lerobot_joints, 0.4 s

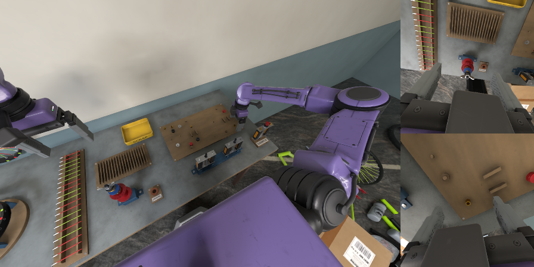R joints 128 74 32 101 -61 -81 -29, 461 -434 39, 0 0 -100, 95 -30 0, 94. L joints 161 35 36 107 -11 -96 69, 443 201 312, 0 0 -100, 0 -100 0, 94. Torso joints 743. Base. Head -27 55. Camera 115 -33 620, 52 -26 -82, -45 -89 0
{"right_j1.pos": 128.1, "right_j2.pos": 73.9, "right_j3.pos": 32.4, "right_j4.pos": 101.3, "right_j5.pos": -60.5, "right_j6.pos": -80.6, "right_j7.pos": -28.5, "right_grip.pos": 100, "left_j1.pos": 160.9, "left_j2.pos": 35.2, "left_j3.pos": 36.0, "left_j4.pos": 106.9, "left_j5.pos": -10.9, "left_j6.pos": -96.1, "left_j7.pos": 68.6, "left_grip.pos": 100, "t1.pos": 742.6, "forward.pos": 0.0, "left.pos": 0.0, "turn_left.pos": 0.0, "pan.pos": -26.9, "tilt.pos": 54.6}

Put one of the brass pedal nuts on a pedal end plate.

{"right_j1.pos": 124.3, "right_j2.pos": 72.1, "right_j3.pos": 32.0, "right_j4.pos": 99.7, "right_j5.pos": -62.0, "right_j6.pos": -75.6, "right_j7.pos": -30.7, "right_grip.pos": 21, "left_j1.pos": 161.0, "left_j2.pos": 35.2, "left_j3.pos": 36.0, "left_j4.pos": 106.9, "left_j5.pos": -10.9, "left_j6.pos": -96.1, "left_j7.pos": 68.6, "left_grip.pos": 100, "t1.pos": 742.6, "forward.pos": 0.1, "left.pos": 0.0, "turn_left.pos": 0.0, "pan.pos": -27.0, "tilt.pos": 54.6}
